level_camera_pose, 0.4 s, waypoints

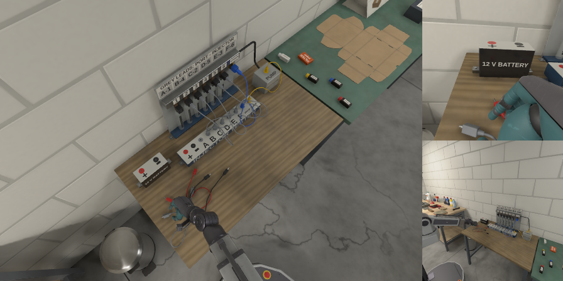R -188 1122 186, -51 84 -20, -36 0 93, 12, tips 15 25 122, 15 69 123, 6 36 87, -9 31 78, -18 32 70. Base. Camera 1949, -2 90 43, 100 2 0
R453780297449584480464500593012t500500500i500500500m500500500r500500500l500500500 B500500500

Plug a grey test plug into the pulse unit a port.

R447785295456589484465500594009t500502500i500498500l501500500
